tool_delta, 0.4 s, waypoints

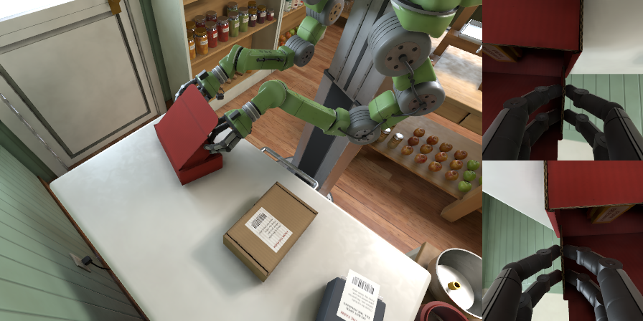R -175 602 667, -77 44 -45, 49 -3 -87, 0, tips 19 -8 147, 18 7 146, -18 8 146, -18 -7 146. L -69 603 489, -76 44 -48, 54 3 -84, 0, tips 18 8 146, 18 -7 146, -18 -8 146, -18 7 146. Base. Camera 1623, 4 81 59, 100 -5 0

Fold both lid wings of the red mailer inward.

R526497504499477496500t500505498i500495498m500493497r500506498 L525502504502477504500t500494498i500505498m500506497r500494498 B500500500
